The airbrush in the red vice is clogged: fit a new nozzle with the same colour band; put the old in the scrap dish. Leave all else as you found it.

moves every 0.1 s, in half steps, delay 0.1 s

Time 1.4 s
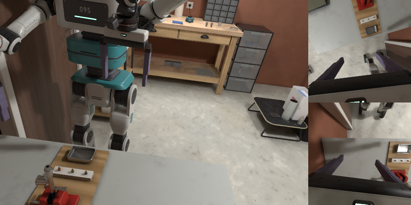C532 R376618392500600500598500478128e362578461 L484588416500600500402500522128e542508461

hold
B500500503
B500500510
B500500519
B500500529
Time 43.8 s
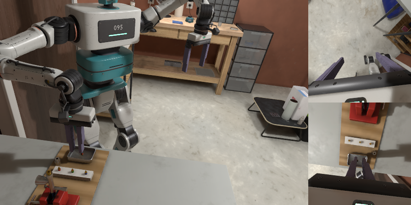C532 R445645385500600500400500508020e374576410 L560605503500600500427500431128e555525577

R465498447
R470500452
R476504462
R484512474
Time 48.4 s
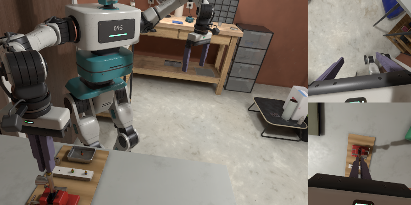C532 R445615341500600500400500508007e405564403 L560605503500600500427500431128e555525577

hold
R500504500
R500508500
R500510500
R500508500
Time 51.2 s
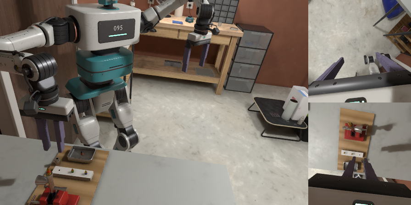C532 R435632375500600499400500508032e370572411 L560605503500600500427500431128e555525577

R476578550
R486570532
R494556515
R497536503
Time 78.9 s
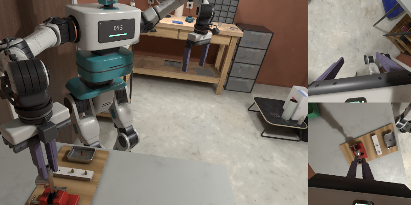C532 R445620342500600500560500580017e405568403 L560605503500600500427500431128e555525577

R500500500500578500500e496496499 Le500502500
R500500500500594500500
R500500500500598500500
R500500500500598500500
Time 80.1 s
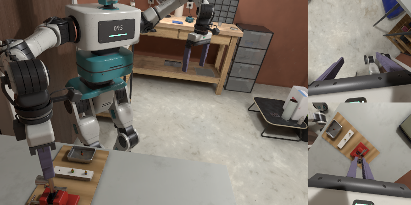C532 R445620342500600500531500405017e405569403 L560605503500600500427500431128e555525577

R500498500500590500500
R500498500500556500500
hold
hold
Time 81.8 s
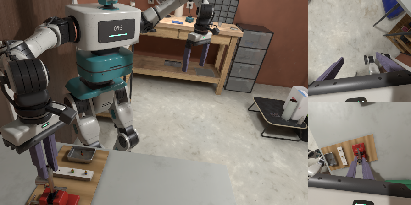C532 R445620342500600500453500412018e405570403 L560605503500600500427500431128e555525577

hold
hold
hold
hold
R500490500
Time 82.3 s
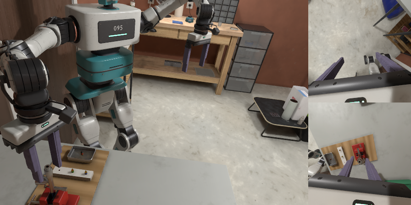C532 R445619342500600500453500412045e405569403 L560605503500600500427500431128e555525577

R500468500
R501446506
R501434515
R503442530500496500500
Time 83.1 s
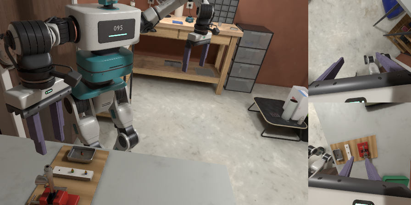C532 R446603352500600499460499408045e399566403 L560605503500600500427500431128e555525577

hold
hold
hold
hold
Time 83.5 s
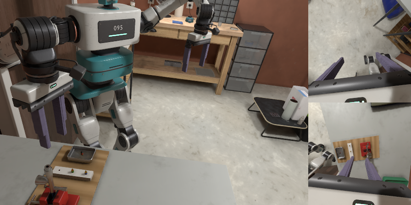C532 R446603354500600500464500407045e398566403 L560605503500600500427500431128e555525577

hold
hold
R500502498
hold
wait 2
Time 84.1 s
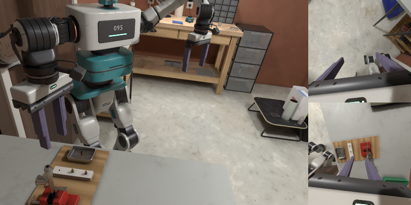C532 R446603354500600500464500407045e398566403 L560605503500600500427500431128e555525577

hold
hold
hold
hold
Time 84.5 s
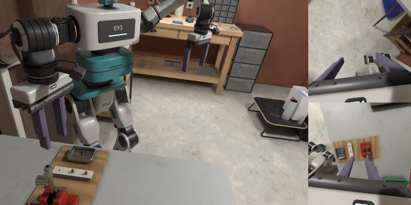C532 R446603354500600500464500407045e398566403 L560605503500600500427500431128e555525577

hold
hold
hold
hold
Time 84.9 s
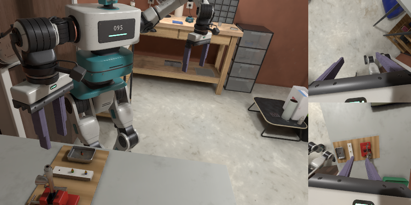C532 R446603354500600500464500407045e398566403 L560605503500600500427500431128e555525577

done
